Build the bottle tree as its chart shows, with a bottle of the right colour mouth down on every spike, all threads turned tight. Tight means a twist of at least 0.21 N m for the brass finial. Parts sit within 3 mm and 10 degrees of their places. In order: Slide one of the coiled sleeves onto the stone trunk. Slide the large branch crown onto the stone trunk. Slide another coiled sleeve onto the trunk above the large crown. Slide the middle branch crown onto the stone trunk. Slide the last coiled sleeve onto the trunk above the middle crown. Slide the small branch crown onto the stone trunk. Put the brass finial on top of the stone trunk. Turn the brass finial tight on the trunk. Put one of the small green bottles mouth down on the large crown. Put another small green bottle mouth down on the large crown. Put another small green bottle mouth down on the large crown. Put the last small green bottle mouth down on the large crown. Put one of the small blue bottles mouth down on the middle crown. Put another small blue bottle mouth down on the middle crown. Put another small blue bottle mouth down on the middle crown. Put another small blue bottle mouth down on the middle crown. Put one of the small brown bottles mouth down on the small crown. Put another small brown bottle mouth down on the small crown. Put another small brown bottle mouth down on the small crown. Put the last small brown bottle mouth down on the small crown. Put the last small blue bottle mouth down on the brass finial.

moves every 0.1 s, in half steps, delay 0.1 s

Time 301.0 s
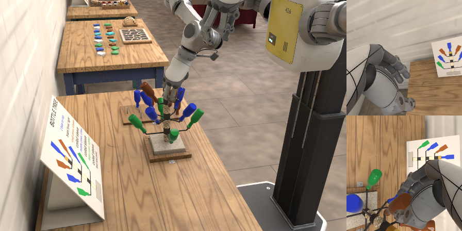C529 R502628530484586548449534421025t515529634i526571635m507571635r489547560e507555612 L528556459489598514579500561039t514477634i526422636m507422636r489457571e630526430

Rt499512497
R501498506t499512497
Rt498511497i498495499
R503498506t498511497
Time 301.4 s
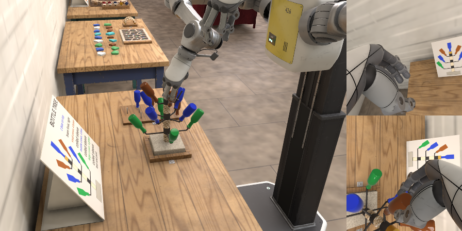C529 R502628530484586548449534421025t515530634i526571635m507572635r489547560e507555612 L528556459489598514579500561039t514477634i526422636m507422636r489457571e630526430

Rt498511497
Rt498511497
Rt498511497i499494498
Rt499505498i500497499m500497499
R502498502t500500501i500500501m500499500
R502496502t500499500i500501500m500501500
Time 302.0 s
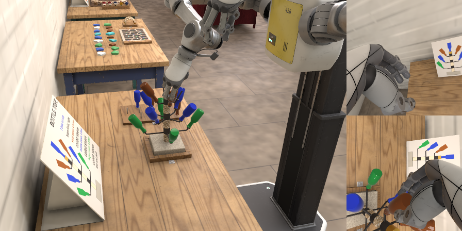C529 R502628530484586548449534421026t515529634i526571635m507572635r489547560e506555612 L528556459489598514579500561039t514477634i526422636m507422636r489457571e630526430

Rm500501500
R502492502t500500499i500501500m500501500
R503484495t500499500i500502500m500501500
R508462488498498500500t500497500i500503500m500503500
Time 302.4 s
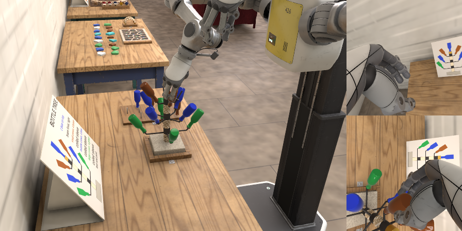C529 R502626530484586548449534421029t515528634i526573636m507573635r489547560e507555612 L528556459489598514579500561039t514477634i526422636m507422636r489457571e630526430

R513434483498494498500t499494500i500506500m500507500r500498504e506462489
R515428505497486494500t499494500i500506500r500497507e500454522
R514440550494474491500r500497507
R508464588492470489500r500499506
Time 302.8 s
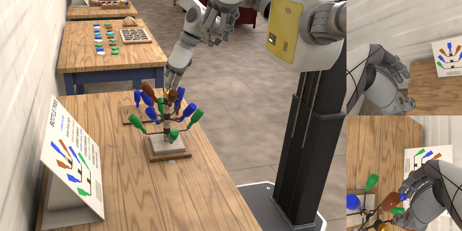C529 R505614529482588545456533416041t514522634i526580636m507580635r489544566e507547613 L528556458489598514579500561039t514477634i526422636m507422636r489457571e630525430

R506492607492470487500r500500504
R506512609491470485500
R505524605493470485500
R505530603493470487500r500500501
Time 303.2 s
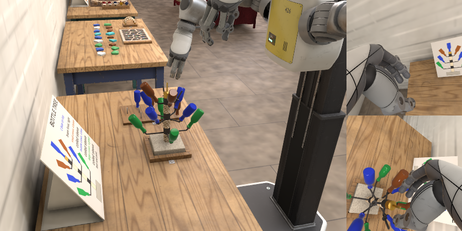C529 R505613550480592534480530407043t514521634i526581635m507581635r489544570e505548640 L528555459489599514579500561039t514477634i526422636m507422636r489457571e630525430

R507536600493470487500e527520623
R507540600493470487500
R505544601493470487500
R504550599492470487500
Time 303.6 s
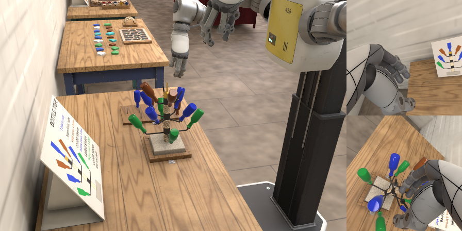C529 R506621571482595524505525403043t514521634i526581635m507581635r489544571e511552668 L528556459489598514579500561039t514477634i526422636m507422636r489457571e631526430

R504554595492470487500
R503556591493470487500
R504560587493470487500
R505564582493470487500
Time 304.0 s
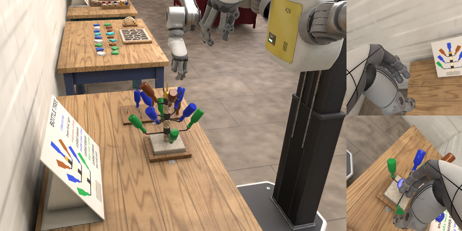C529 R507633591486598514530518406043t514521634i526581635m507581635r489544571e521556688 L528555459489598514579500561039t514477634i526422636m507422636r489457571e631526430

R505568580493468487500
R502572577492468489500
R503574571492470489500
R502578567493470487500e505540505
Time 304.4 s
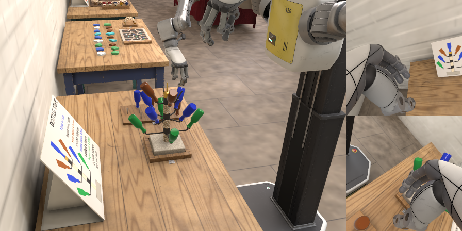C529 R508649608493600505552508415043t514521634i526581635m507581635r489544571e528561697 L528555459489598514579500561039t514477634i526422636m507422636r489457571e631526430

R504582562493470487500e497542494
R503564548495476493500e497538493
R502528522500488498500
hold
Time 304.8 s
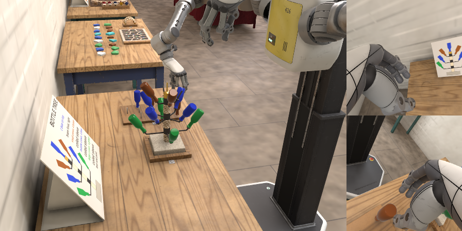C529 R508664619500600499568499427043t514521634i526581635m507581635r489544571e530569699 L528555459489599514579500561039t514477634i526422636m507422636r489457571e630526430

hold
R502498500500500500500
hold
hold
